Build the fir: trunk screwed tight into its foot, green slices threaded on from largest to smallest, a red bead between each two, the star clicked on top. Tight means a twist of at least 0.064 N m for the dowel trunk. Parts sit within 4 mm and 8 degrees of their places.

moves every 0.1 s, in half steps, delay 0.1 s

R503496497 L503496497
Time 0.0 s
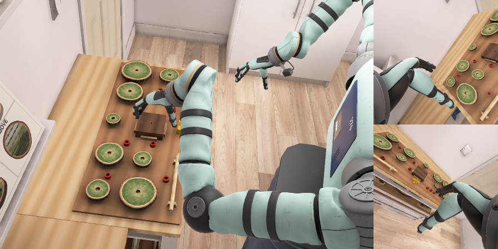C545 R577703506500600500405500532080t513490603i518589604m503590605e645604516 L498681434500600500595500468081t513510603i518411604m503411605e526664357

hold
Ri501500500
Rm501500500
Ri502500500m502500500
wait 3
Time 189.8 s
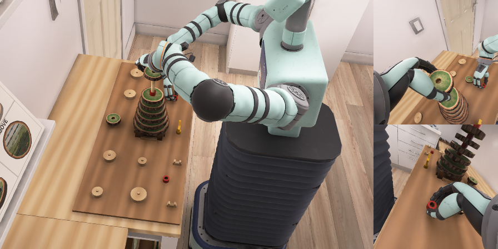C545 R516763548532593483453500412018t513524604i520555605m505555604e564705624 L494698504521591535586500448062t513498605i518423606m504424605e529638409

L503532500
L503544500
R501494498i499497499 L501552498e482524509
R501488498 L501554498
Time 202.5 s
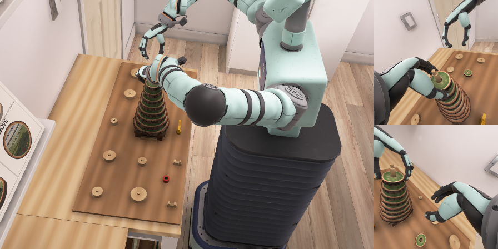C545 R492707539509591460402500478032t512517604i520562605m506562606e553670623 L493709502522592532581501442052t513493605i518428606m503429606e526643409

L480500435500504500500t500503500i500497500m500497500
L499528428500510500500t500505500i500496500m500495500
L522552428500514500500
L532562428497516500500i500498500
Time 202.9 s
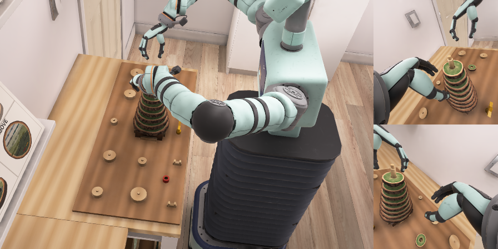C545 R492707538509591460402500478032t512517604i520562605m506562606e553670623 L490711490523592531579501439058t513496605i518425606m503425606e531647399

L535564428497518500500
L534566430499518502500t500501500i500499500
L534564430499516502500
L532564428498516499500
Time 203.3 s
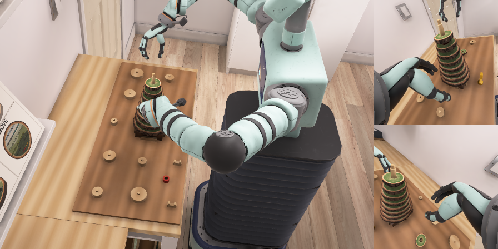C545 R492707538509591460402500478032t512517604i520562605m506562606e553670623 L497726474526593527571501429063t513498605i518423606m503423606e538658387

L532564428498518499500
L534564430497518500500
L534564430497518500500
L529564436499516502500
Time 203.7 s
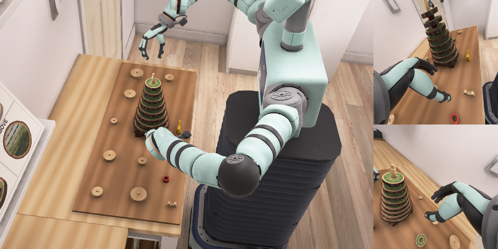C545 R492707538509591460402500478032t512517604i520562605m506562606e553670623 L504740458529593523561500421064t513499605i518423606m503423606e547666379

L526562446499512502500e513524490
L516552467499508502500
L507540488
L503522497
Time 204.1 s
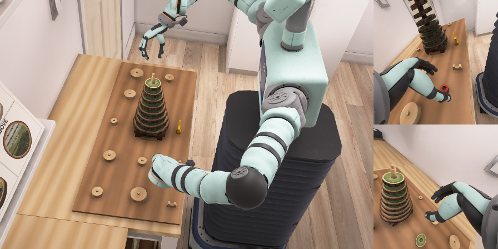C545 R492707538509591461402500478032t512517604i520562605m506562606e553670623 L509754446530593520554501416064t513499605i518423606m503423606e551672377

hold
hold
hold
hold
hold
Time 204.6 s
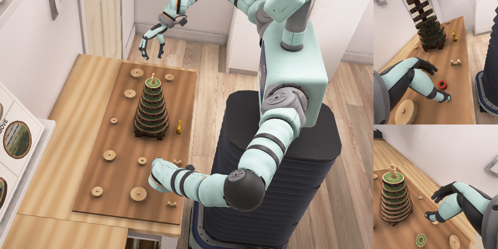C545 R492707538509591461402500478032t512517604i520562605m506562606e553670623 L510757445530593519553500415064t513499605i518423606m503423606e550674377

L502496501
L500496503
hold
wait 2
R503506503t500494501i500506500m500506500 L504514501t500496500i500504500m500505500
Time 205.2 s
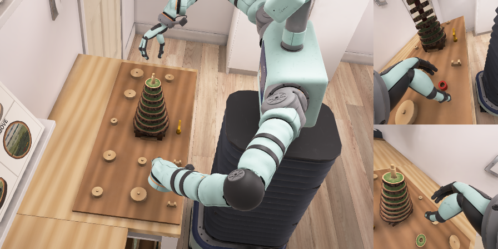C545 R492707538509591461402500478032t512517604i520562605m506562606e553670623 L509757446530593519553500415064t513499605i518423606m503423606e550674377

R505514504t500489501i500511500m500511500 L504528501t500490500i500509500m500511500
R505514504t500486500i500514500m500514500 L502522501t500490500i500510500m500512500
R505516507499498502500 L502510501t500490500i500510500m500512500
R507526508 Lt500491500i500511500m500513500
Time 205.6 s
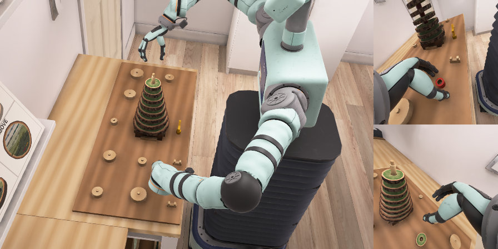C545 R492710539509591460402500478050t512508605i520571606m506571606e553672623 L509762446530593519553500415049t513492605i518430606m503431606e549677377

R508534509500498500500 Lt500490500i500512500m500506500
R508538509 L502498501t500491500i500507500m500506500
R508538509500498500500 Lt500499499i500503499m500502499
R510540510 Lt500497499i500504499m500504499
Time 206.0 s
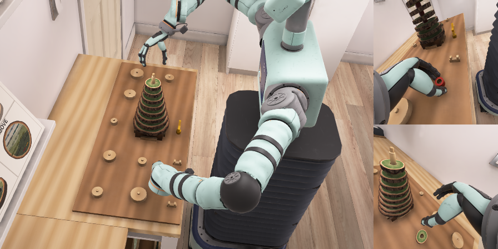C545 R494717541509591460403500476061t512502604i520577605m506577606e555676625 L509762446530593519553500415027t513481605i518442606m503442606e549677378

R508544512500498500500 L503498500t500497499i500505499
R508546512500496500500
R508544512 Lt500499500i500499500m500500501
R508544512500498500500 Li500499500
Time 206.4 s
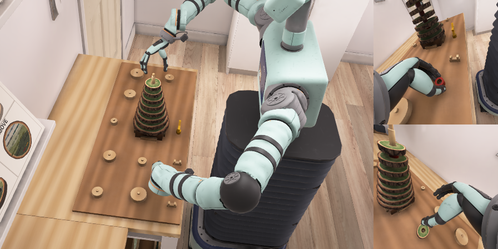C545 R495728543511591461403500474061t512502604i520577605m506577606e557681626 L509762446530593519553500415020t513479604i518446605m503445605e549677377

R510546510 Lt500498500i500501500m500501500
R510546510502498501500 Lt500497500
R508544509
R508540509500498500500 Lt500497500i500503500m500502500
